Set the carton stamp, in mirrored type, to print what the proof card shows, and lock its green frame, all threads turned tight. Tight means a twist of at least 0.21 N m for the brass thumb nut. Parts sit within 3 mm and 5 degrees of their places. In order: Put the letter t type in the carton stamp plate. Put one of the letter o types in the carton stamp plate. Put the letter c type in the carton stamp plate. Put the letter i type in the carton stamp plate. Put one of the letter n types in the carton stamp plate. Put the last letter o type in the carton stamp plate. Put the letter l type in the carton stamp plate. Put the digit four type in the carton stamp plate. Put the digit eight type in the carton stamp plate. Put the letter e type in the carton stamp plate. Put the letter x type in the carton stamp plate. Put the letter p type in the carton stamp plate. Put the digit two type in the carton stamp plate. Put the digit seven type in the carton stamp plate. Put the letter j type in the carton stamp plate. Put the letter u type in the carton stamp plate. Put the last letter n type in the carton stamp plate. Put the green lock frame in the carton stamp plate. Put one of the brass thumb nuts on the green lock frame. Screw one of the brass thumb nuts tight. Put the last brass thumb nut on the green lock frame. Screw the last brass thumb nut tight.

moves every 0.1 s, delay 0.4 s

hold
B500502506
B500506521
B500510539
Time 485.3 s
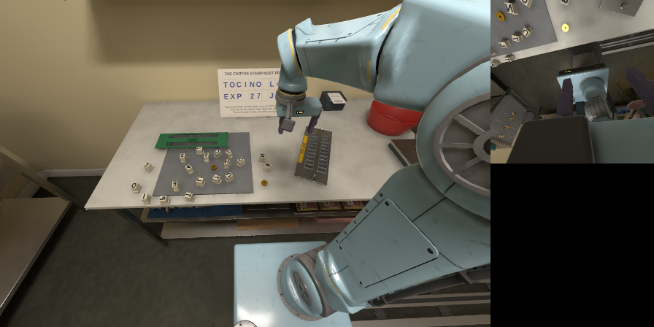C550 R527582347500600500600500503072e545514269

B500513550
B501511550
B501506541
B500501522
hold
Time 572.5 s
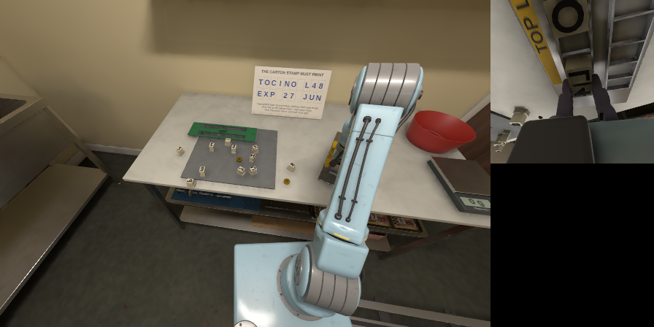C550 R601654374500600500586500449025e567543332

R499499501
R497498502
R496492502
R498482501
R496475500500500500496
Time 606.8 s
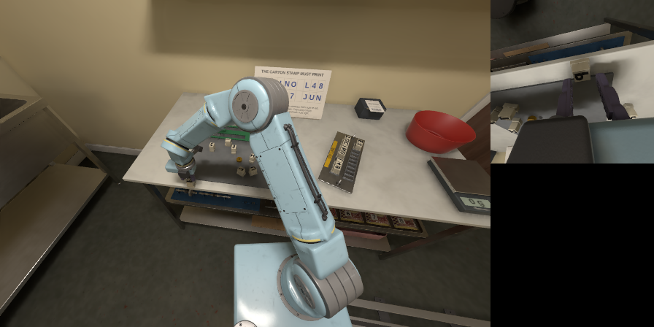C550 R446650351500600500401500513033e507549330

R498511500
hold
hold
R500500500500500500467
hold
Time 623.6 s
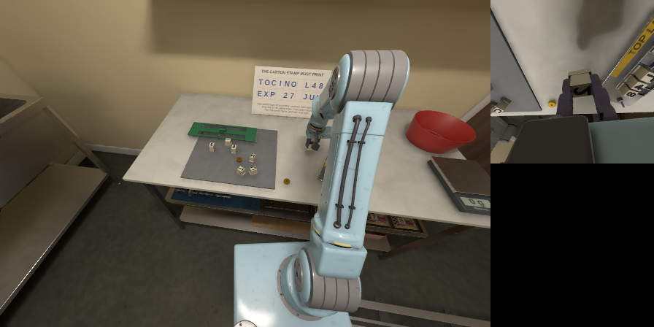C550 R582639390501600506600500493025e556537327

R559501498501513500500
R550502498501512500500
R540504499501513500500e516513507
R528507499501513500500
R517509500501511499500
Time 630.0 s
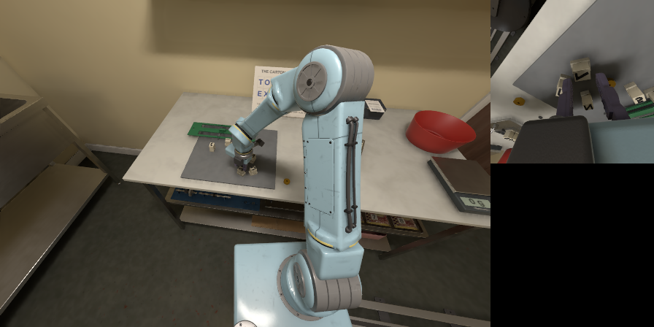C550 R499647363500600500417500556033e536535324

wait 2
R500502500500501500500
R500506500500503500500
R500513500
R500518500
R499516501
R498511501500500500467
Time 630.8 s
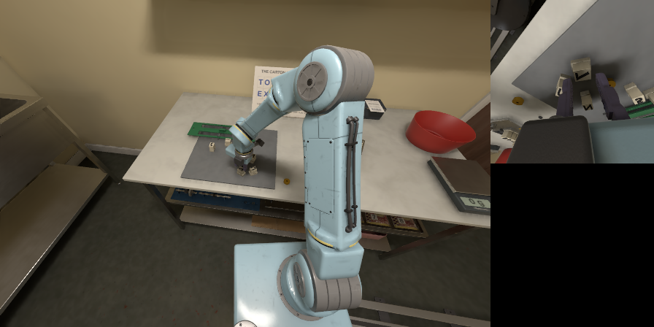C550 R499648364500600500418500557033e536535325

R498505501
hold
R500500500
hold
hold
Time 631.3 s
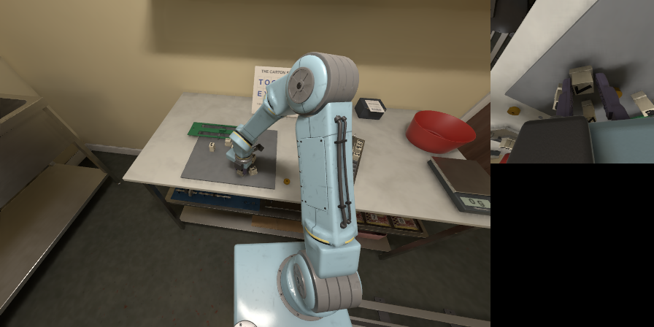C550 R499655364500600500419500558026e534539329

R500499500
R500492500
R500483500500501500500
R503472500500505500500
R508465501500512500500
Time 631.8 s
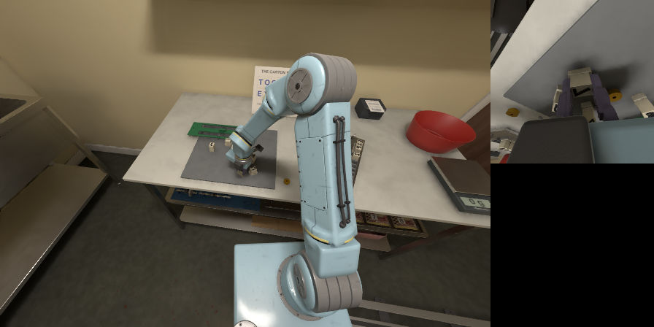C550 R499655364500600500419500558025e534539329

R526471504500522500500
R545482507499530500500
R555492508499533500500
R556497509500533500500
R555500509500533500500
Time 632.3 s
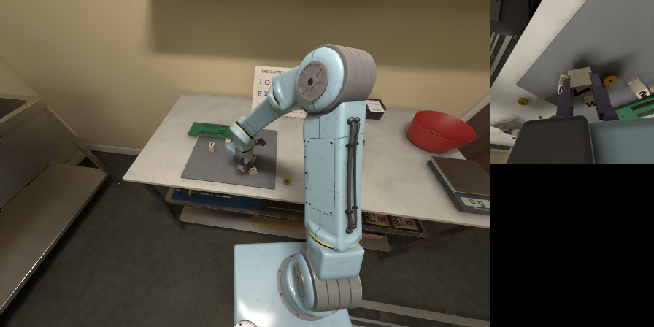C550 R502642364500600501427499568025e539531320

R556501508500534500500
R555500508500533500500
R556500509500534500500
R557500509500534500500
R556500509500533499500
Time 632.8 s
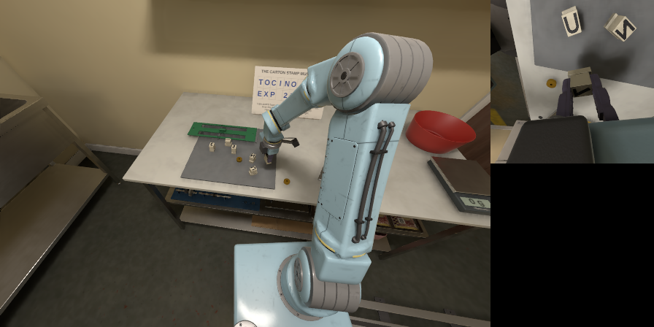C550 R531639369499600500482500598025e550529315

R556500509499533499500
R555500508499533500500
R555500508500533500500
R556500508500534500500
R556500509500534500500
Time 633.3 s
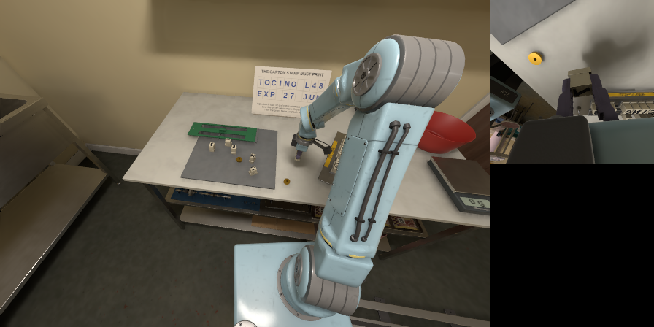C550 R562639374500600500545500589025e559530317

R556501509500533499500
R555501508500533499500
R553501508500533500500e515516515
R550502507500533500500
R541504507500533500500
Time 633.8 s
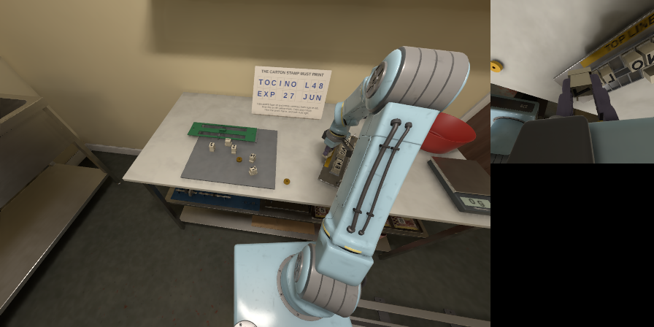C550 R593639378500600500590500543025e569536322

R530506505500533500500
R521508503500532500500
R511508501500525499500
R504506501500516499500
R499503500500508500500
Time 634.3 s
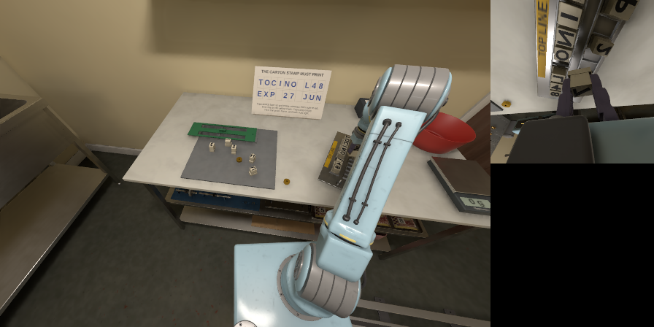C550 R619640382499600500598500480025e577546330

hold
hold
R500500500
hold
hold
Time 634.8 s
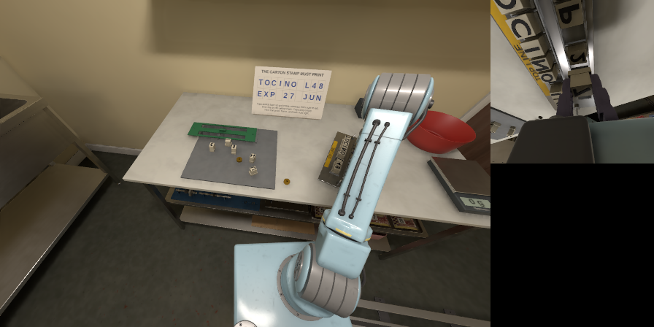C550 R623643383500600500586500449025e576548333

hold
R501502500500499500500
R501506500
R500514500
R500520500
R500520500
R500514500
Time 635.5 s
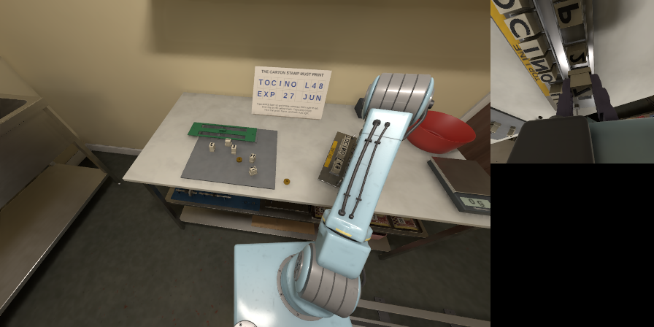C550 R624645383500600500586500450025e577549333

R500510500
R501509500
hold
R500502500
hold
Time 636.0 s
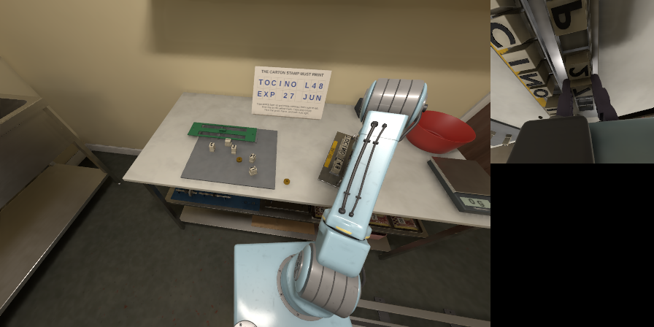C550 R624653383500600500586500450025e579553336

hold
R500502500500500500512
hold
hold
hold
R500499500
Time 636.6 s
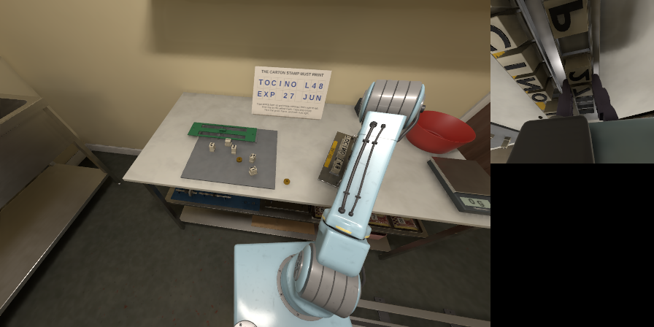C550 R624654383500600500586500449029e579553337

R498498501
R497492502
R498483501
R496475501500499500496
R490473502500498500500
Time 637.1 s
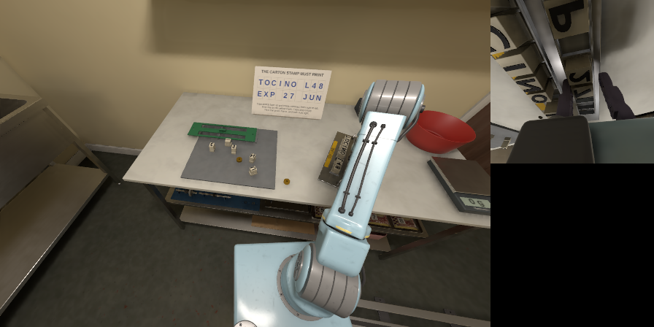C550 R623654383500600500586500449037e579553337

R476477505500497500500
R456487509500497501500
R443495512500496500500
R439498512500496500500
R439499512500496500500
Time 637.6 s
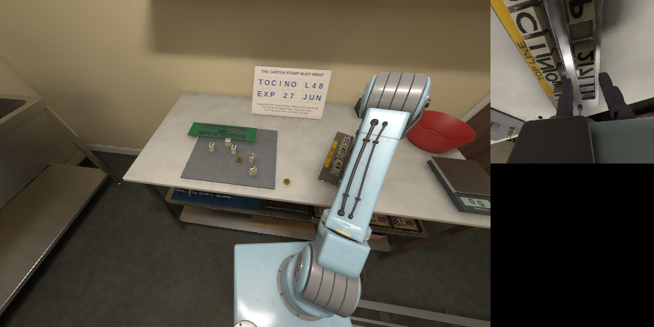C550 R618643384500600500588500452037e573547333

R440500512500496500500
R440501512500496500500
R440500511500496500500
R440500511499496501500
R440500512500495501500
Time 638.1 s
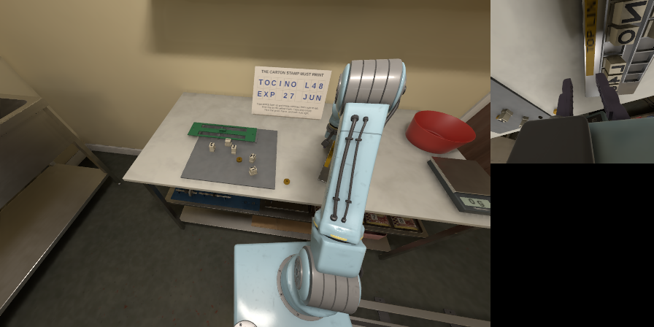C550 R585641391500600500591500458033e555542332

R439500513500495500500
R439500512500496500500
R440500512500496500500
R441500511500496500500e468509503
R439500512500496500500e467512503
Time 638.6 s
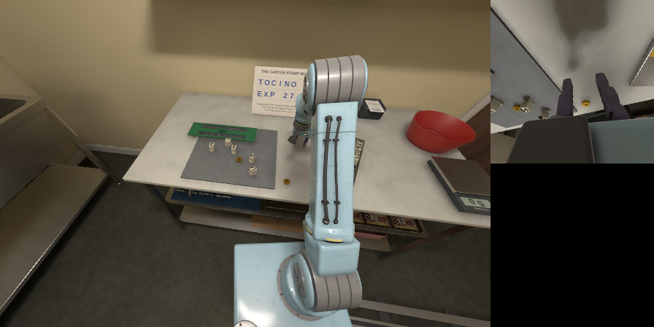C550 R552641397500600500594500466033e539542333

R440500512500496501500e470513504
R440501512500496501500e471515505
R440500512500496500500
R439501512500496500500
R439501511500496500500
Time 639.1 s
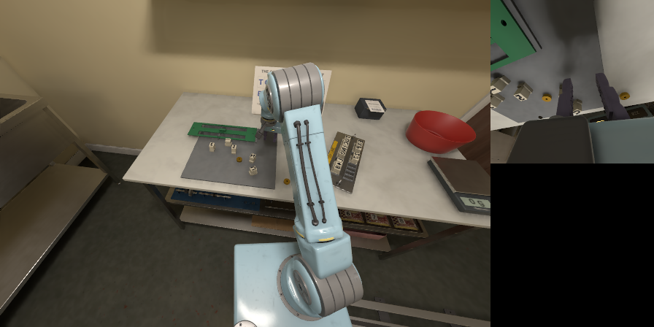C550 R519641404500600500596500473033e521547335

R446503510500496500500
R453505509500495501500
R466509507500496501500
R478512505501496500500
R487513503501496500500
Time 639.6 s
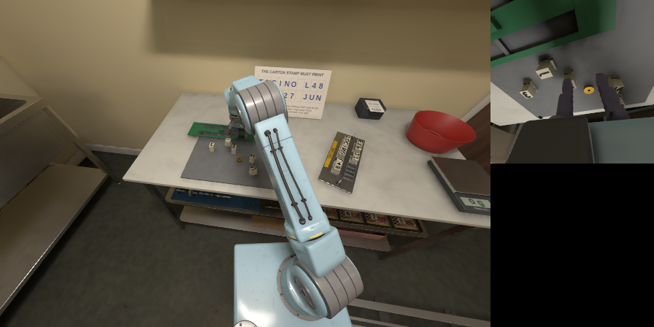C550 R484642411501600500598499482033e506559338

R495509501
R500505500500499501500
hold
hold
hold
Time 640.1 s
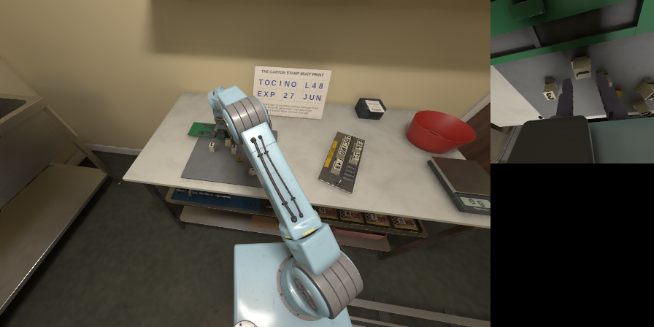C550 R475647412500600500599500487033e500567341

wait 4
R501502501500499500500
R501506501
R501513501
R500518500
R501517500
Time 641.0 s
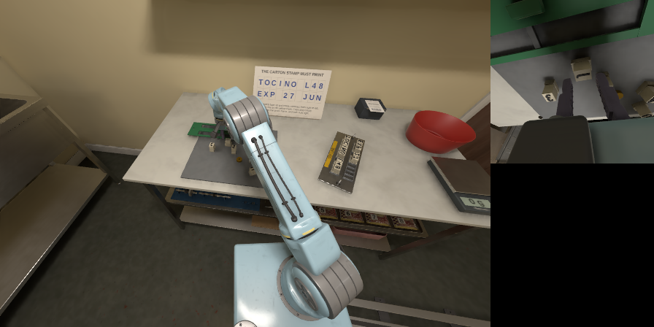C550 R475648412500600500599500488033e501567341

R502511500500500500467
R502505500
hold
hold
hold
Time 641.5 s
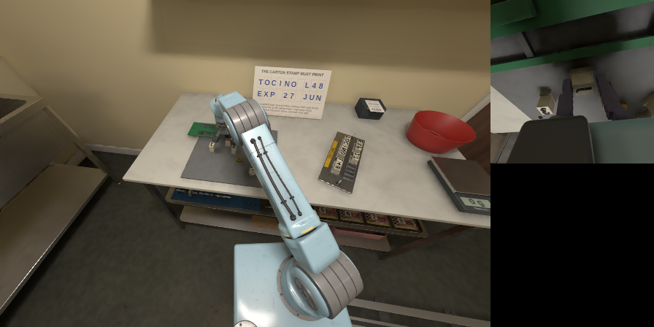C550 R476655413500600500599500489029e500570343

hold
R499499500
R499492500
R500483500
R503471499500505500500
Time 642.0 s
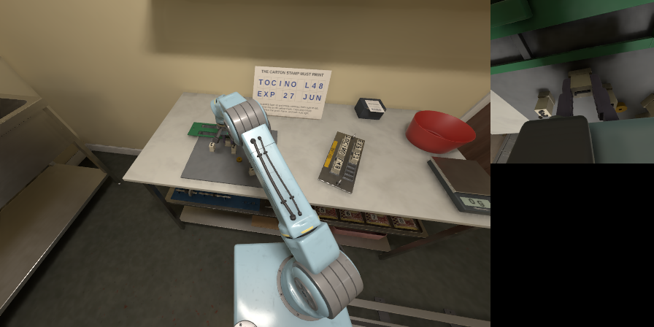C550 R476655413500600500599500489025e500570343

R508465498500512500500
R525472492500521500500
R544483487499530500500
R554492484499533500500
R555497484499533499500
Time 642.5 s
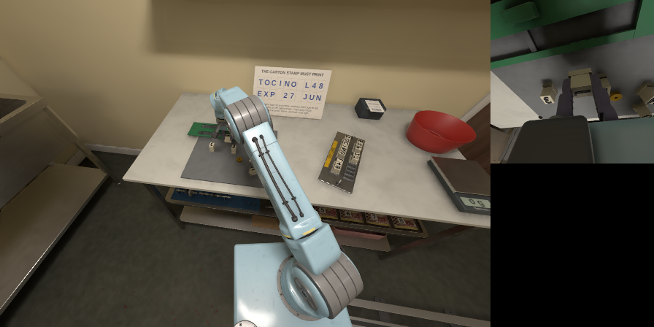C550 R477644412500600500598500480025e502564340

R555499484500533499500
R556500484500534500500
R556500483499534500500
R555500483499533500500
R554500484500533499500
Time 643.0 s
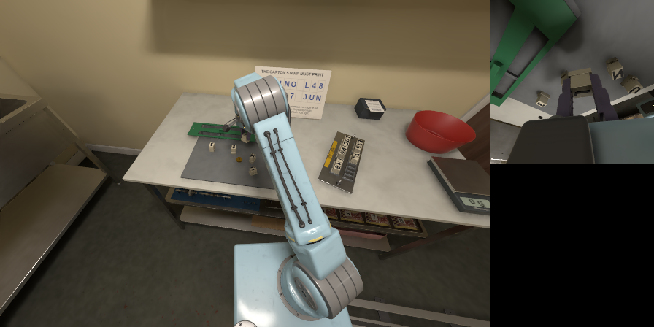C550 R505639404500600500569500428025e510550332

R556499484500534499500
R556500483499534500500e511496499
R555500483500533500500
R554500484500533500500
R556500484500534500500
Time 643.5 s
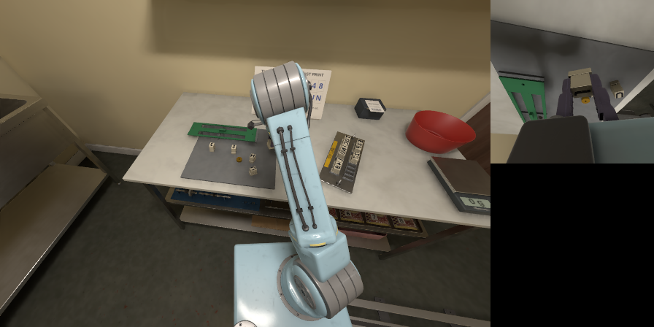C550 R535639395500600500511500401025e518543329

R555500484499533500500
R554500484499532500500
R555500484500533500500
R555500484500533499500
R556501483500534499500
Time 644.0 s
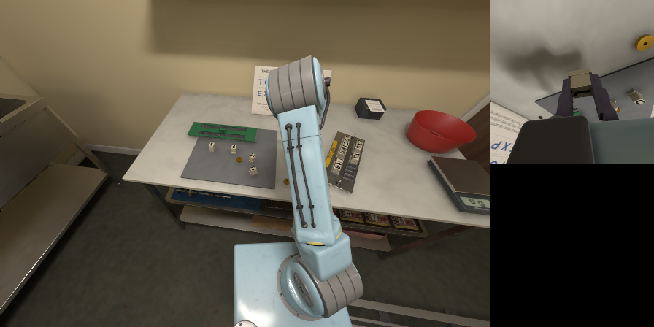C550 R566639386500600500449500414025e526542331

R555501483500533500500
R555500483500533500500
R553500484500533500500
R549502486500534500500
R542504488500534500500
